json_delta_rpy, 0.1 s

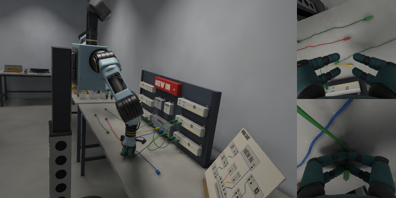R 233 -208 -6, -1 1 -100, -61 -79 0, 0, tips 19 -5 111, 19 7 111, -19 14 109, -19 -14 109. L 284 407 172, 2 -1 -100, 29 96 -1, 24, tips 19 20 109, 19 -20 109, -19 -20 109, -19 20 109. Base. Camera -184 -1214 589, 44 87 -22, 90 -43 9

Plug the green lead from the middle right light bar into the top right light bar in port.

{"right": {"thumb": {"thumb_x": 0.0, "thumb_y": 4.1, "thumb_z": -2.5}, "index": {"index_x": 0.0, "index_y": -1.0, "index_z": -3.1}, "middle": {"middle_x": 0.0, "middle_y": -4.4, "middle_z": -2.4}, "ring": {"ring_x": 0.0, "ring_y": 5.6, "ring_z": -3.2}}}
